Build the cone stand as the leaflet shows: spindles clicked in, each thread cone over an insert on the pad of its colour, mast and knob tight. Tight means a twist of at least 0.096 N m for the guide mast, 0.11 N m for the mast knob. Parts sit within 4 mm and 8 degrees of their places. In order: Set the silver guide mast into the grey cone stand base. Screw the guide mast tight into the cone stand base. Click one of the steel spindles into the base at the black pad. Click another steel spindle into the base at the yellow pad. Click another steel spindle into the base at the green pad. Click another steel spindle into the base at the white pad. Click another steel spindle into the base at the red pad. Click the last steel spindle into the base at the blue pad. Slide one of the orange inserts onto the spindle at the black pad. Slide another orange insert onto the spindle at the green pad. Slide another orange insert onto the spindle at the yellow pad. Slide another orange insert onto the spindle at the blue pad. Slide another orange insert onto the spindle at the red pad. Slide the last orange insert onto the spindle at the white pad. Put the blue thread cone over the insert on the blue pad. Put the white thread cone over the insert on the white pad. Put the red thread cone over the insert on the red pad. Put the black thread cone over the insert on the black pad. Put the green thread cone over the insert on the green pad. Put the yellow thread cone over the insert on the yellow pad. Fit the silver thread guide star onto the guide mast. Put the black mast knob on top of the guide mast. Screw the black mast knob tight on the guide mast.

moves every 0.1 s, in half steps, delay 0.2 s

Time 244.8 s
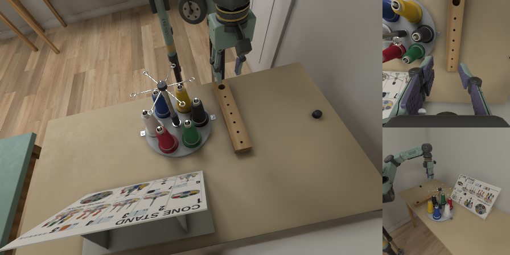C560 R520597341499600501597501522045e574563408

R611566499500482500500e525522565
R613568500499482497504e517510563
R610564501499484497500e515518553
R611564499498482499505
R615566497498480499500
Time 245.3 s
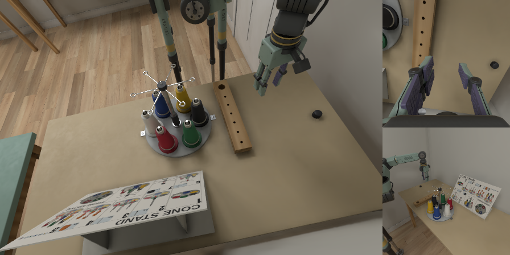C560 R550614341499600501593500537048e581569424

R612562498499480497500
R612560498499480497500
R614560498498478499500
R611560499498480499500
R602556499499482497500
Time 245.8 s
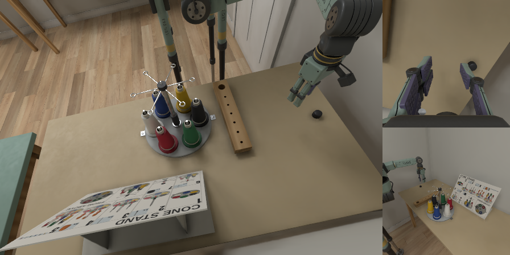C560 R580631341499600501584501554050e584579430

R582546498499484497500
R556534497499490497500
R529516497499496497500
R508504497
hold
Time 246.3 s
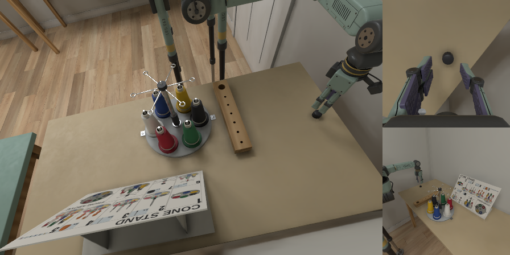C560 R599641341499600501577500563050e585585430

hold
R501520498
R503542499
R501558498
R501556498
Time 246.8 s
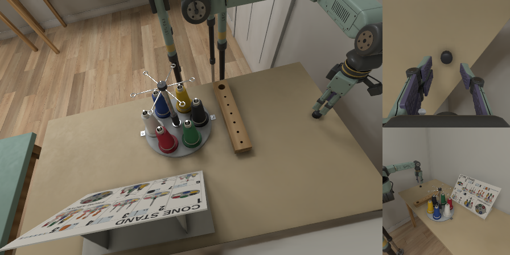C560 R599646341500600500577500563050e585587430

R500550500
R500538500
R500522500
hold
hold
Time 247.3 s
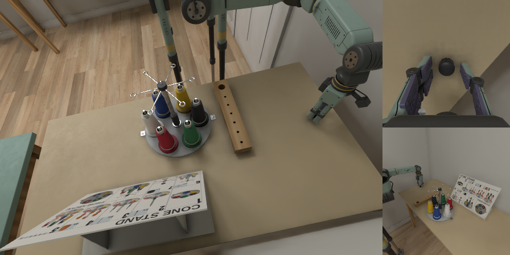C560 R599657340500600500577500563050e585592430

R500498500500500500473
hold
R500500500
hold
hold
hold
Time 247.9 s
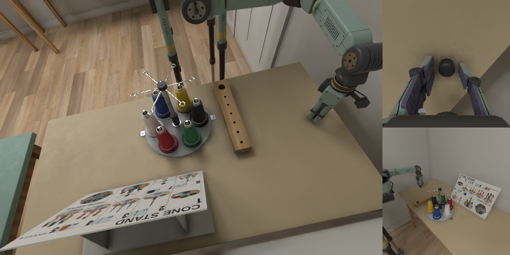C560 R599657341500600500577500563035e585592430

hold
hold
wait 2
R500486500
R497468501
R488442501500496500500
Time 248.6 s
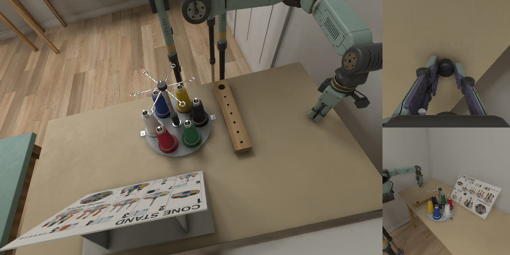C560 R599656341500600500577500563028e585592430

R473422500500494500500e497468505
R446410499500490500500
R423412500502486501500
R407414501501484503500
R400424502501484503500
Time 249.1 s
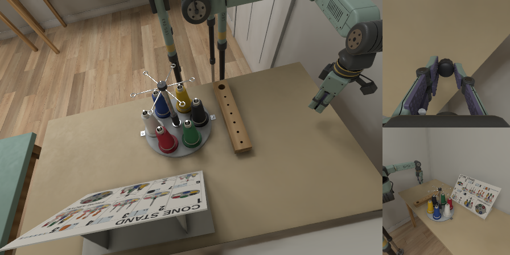C560 R589636341501600500573500569028e584582431

R395430502501482503500
R393432503502482501500
R393432503500482500500
R394432501499482502500
R394430501501482503500
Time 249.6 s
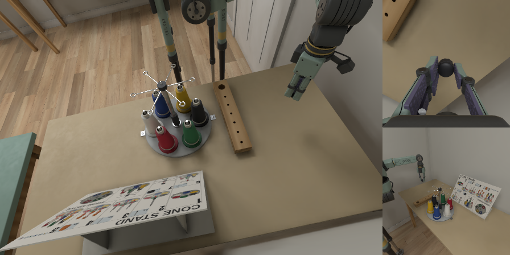C560 R562617341501600500561500579028e581569429

R395430502501484503500
R392428500502484501500
R392428500502482501500e475464453
R392432500499482502500e477478445
R392436500499482502500e471472447
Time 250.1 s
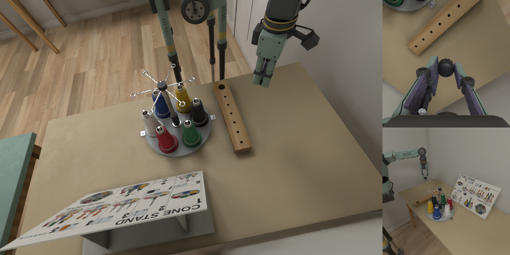C560 R534598342501600500548499588028e574556420

R391440502502482501500e465474437
R386444502502482501500e465486425
R383452500499480502500e458486421
R378460500499480502500e451486418
R377468501500480500500e441478424
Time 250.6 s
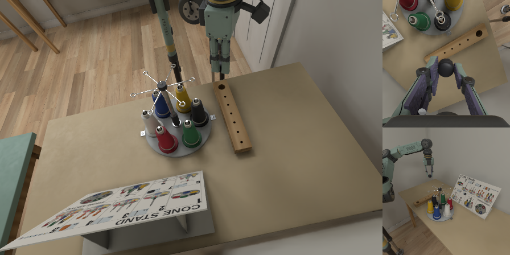C560 R504583342500600500532500595028e565550402

R377478501502480501500e435486421
R378494500499478502500e432486431
R390514499499480502500e440498437
R420536501499484502500e461516446
R453552500499490502500e484526462
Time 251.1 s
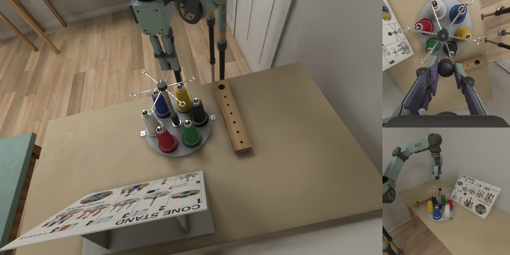C560 R473579342501600500514500599028e548546383

R483548498
R496534500
R502518501
hold
hold
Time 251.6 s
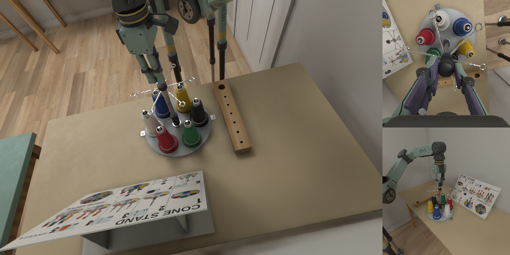C560 R466589342500600500510500600028e547550378

hold
R499500502
R499502502
R499506502
R499508502
R500510500
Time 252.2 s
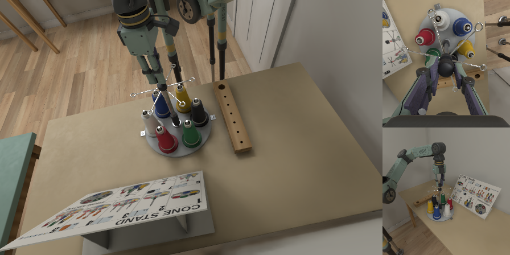C560 R466590343500600500510500600028e547550378

R500510500
R500516500
R500520500
R500516500
hold
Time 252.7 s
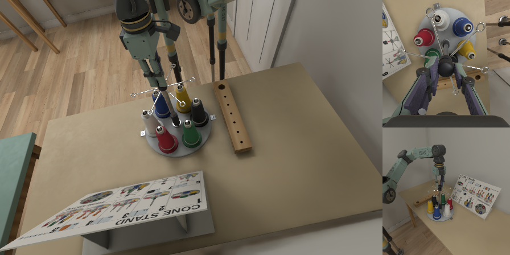C560 R466593343500600500510500600028e548552378

R498506499
hold
R498506499500508500500
R498504499500546500500
R498504499500590500500e500550466
R498504499502614501500
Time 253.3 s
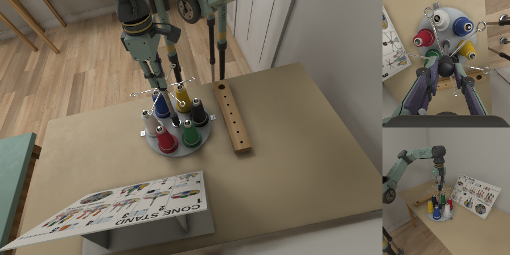C560 R466593343500600500522500597028e548553377

R498504499502620501500
R498504499500620500500e496528482
R498504499500620500500e501502498
R498504499500620500500e503494504
R500504500500620500500e500502500
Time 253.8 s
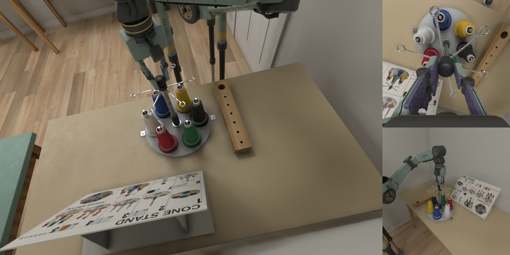C560 R467594343500600500596500529028e547562370

R500504500500620500500e502502501
R498504499500620500500e499504497
R498504499500618500500e500506496
R500504500500620500500e502500501
R500504500500620500500e503498504
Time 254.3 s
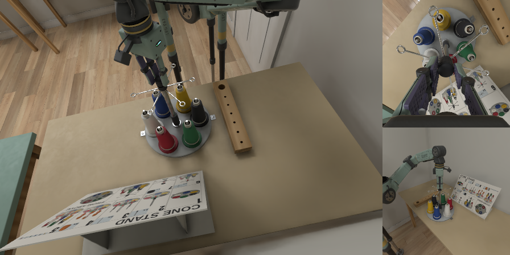C560 R466594342500600500572500431028e547563370

R500504500500618500500e500502500
R500504500500620500500e502500501
R500504500500622500500e501504498
R500504500500620500500e500508496
R500504500500618500500e500500500
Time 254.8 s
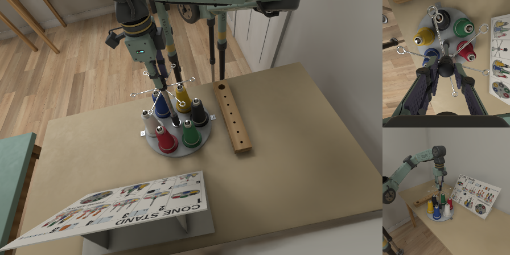C560 R466594343500600500473500404028e547562370

R500504500500618500500e501496503
R500504500500618500500e500502500
R500504500500620500500e501498503
R500504500500622500500e501506498
R500504500500618500500e500508496
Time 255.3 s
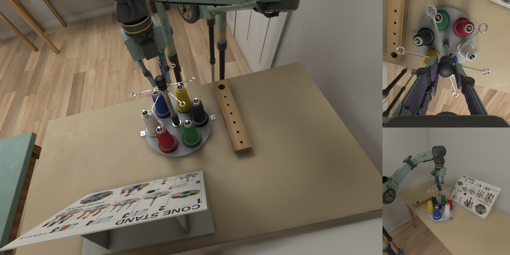C560 R466594343500600500403500478028e547562370

R500504500500620500500e502500501
R500504500500620500500e498510495
R500504500500612500500
R501504498500572500500
hold
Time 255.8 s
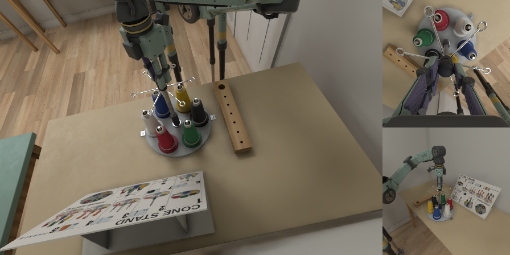C560 R466594343500600500432500573028e547566369

R498504499500506500500
hold
hold
R498504499500500500511
hold
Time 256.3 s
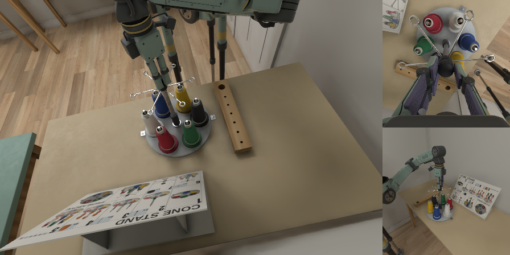C560 R466594343500600500442500581028e546567367

hold
hold
R502500501500492500500
R500500500500454500500
R500500500500412500500e508456527
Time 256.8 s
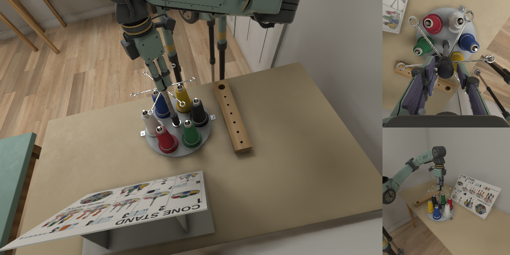C560 R466594343500600500440500580039e546567367

R500498500500392500500
R502498501500386500500
R500500500500384500500
R501500498500386500500e501472519
R500500500499384502500e502500501
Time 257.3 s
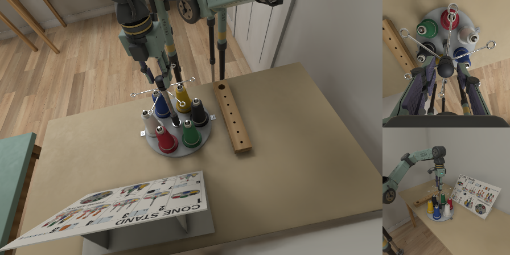C560 R466594343500600500400500501039e548555375

R500500500499384502500e503512495
R500500500500388500500e501498503
R500500500500386500500e499496502
R500500500500384500500e501502498
R500500500500388500500e501502498
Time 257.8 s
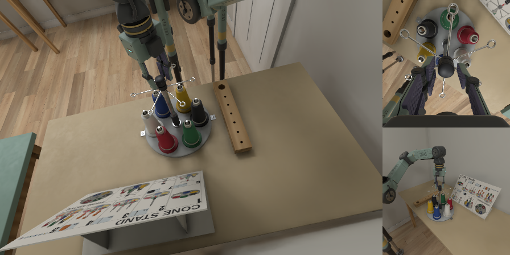C560 R466594343500600500450500413039e548554376

R500500500500384500500e500500500
R500500500500384500500e499498502
R500500500500384500500e501498503
R501500498500384500500e500500500
R500500500500386500500e502506496
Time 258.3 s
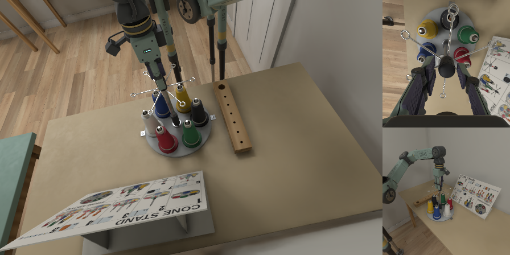C560 R466594343500600500549500413039e548554376

R500500500500386500500e501498503
R500500500500386500500e500494504
R500500500500384500500e501502498
R500500500500386500500e501508494
R500500500500386500500e501496503
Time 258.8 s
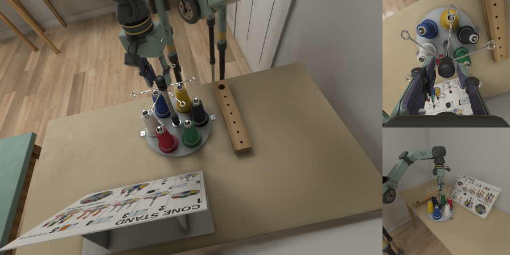C560 R466594343500600500600500498039e548554376

R500500500500386500500e500496504
R500500500500386500500e500502500
R500500500500388500500e501496503
R500500500500394500483e500498500
R500500500500434500500e500506496
